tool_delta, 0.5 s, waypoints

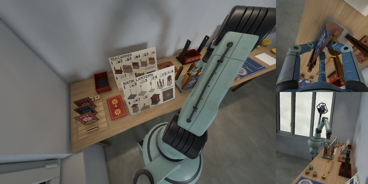R 468 575 519, 1 100 -7, -34 7 94, 28, tips 0 -24 146, 18 11 146, -18 11 146. Base. Head -32 57. Camera 1550, 0 84 54, 100 0 0

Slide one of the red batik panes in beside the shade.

R500499478500500500508t500497500i504502500m496501500 B500500500 E500500
